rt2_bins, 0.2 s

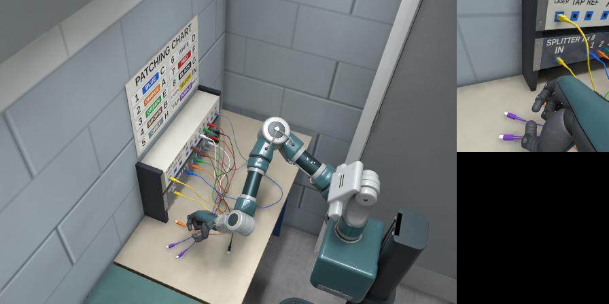R 532 73 100, 41 38 -83, 77 -63 9, 6, tips 17 32 107, 18 62 108, 7 44 74, -10 40 66, -22 39 59. Base. Camera 146 774 1345, 25 -65 -72, -92 -39 4

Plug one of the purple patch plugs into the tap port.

0 132 131 114 130 127 155 239 128 128 128 128 128 128 128 128 128 128 128 128 128 128 128 128 128 128
